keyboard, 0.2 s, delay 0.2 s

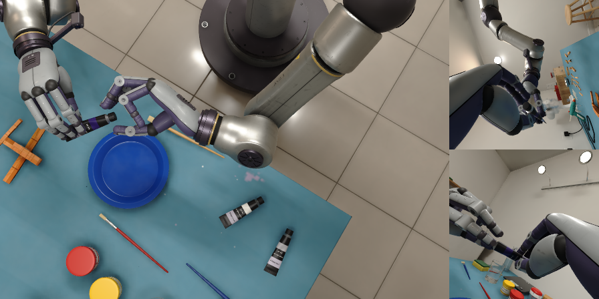R -261 745 167, 40 50 -77, 9 -86 -51, 3, tips 16 38 137, 23 57 138, 6 57 138, -12 55 133. L -192 744 184, -94 16 -28, 33 34 -88, 31, tips 16 -30 136, 25 -77 138, 6 -79 137, -11 -30 86. Camera 1683, 0 99 17, 100 0 0

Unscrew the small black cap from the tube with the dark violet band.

R> x3 L> x4 index 0 1 0
